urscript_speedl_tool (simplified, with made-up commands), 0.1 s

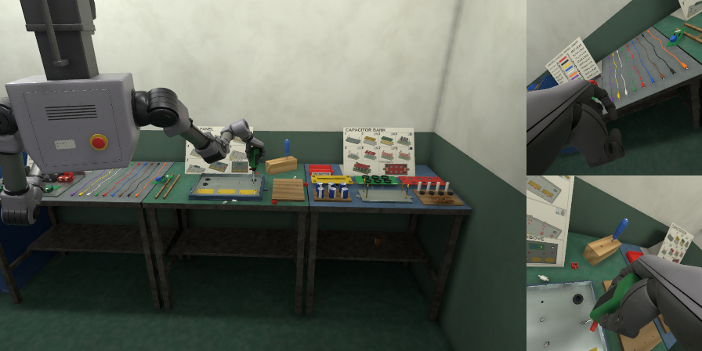R -60 634 1683, -4 100 2, 72 1 70, 35, tips 16 20 124, 23 71 126, 5 71 126, -13 69 121, -32 65 109. L -929 592 1362, 0 100 0, 20 0 -98, 6, tips 16 -31 108, 22 -61 109, 5 -43 74, -11 -40 66, -27 -38 60. Base. Camera 1599, 0 40 92, 100 1 0

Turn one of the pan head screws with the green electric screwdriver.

right: speedl(in_tool([0.001, -0.003, 0.010, 0.00, 0.00, 0.00]), a=5)
right: rq_move(201)
right: set_thumb([0.000, 0.000, 0.000])
right: set_index([0.000, 0.000, 0.000])
right: set_middle([0.000, 0.000, 0.000])
right: set_ring([0.000, 0.000, 0.000])
right: set_little([0.000, 0.000, 0.000])
left: speedl(in_tool([0.000, 0.000, 0.000, 0.00, 0.00, 0.00]), a=5)
left: rq_move(239)
left: set_thumb([0.000, 0.000, 0.000])
left: set_index([0.000, 0.000, 0.000])
left: set_middle([0.000, 0.000, 0.000])
left: set_ring([0.000, 0.000, 0.000])
left: set_little([0.000, 0.000, 0.000])
set_base([0.000, 0.000, 0.00])
